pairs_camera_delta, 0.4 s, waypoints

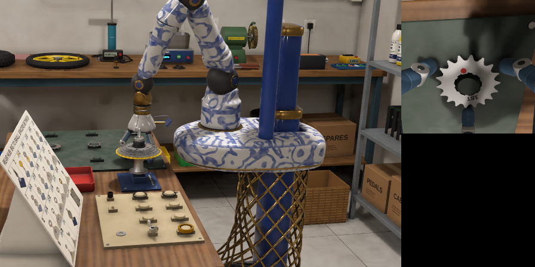R -202 74 2093, -4 96 29, -34 26 -91, 84, tips 0 -50 147, 43 25 147, -43 25 147. Base. Camera 689, 4 -96 -28

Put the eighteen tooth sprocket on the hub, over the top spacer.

position x=+0 y=+2 z=+0 rotation rx=-0.1 ry=+0.0 rz=+0.0 grip=-6 thumb thumb_x=+0 thumb_y=+4 thumb_z=+0 index index_x=-3 index_y=-1 index_z=+0 middle middle_x=+3 middle_y=-1 middle_z=+0 | base forward=+0 left=+0 turn_left=+0.0
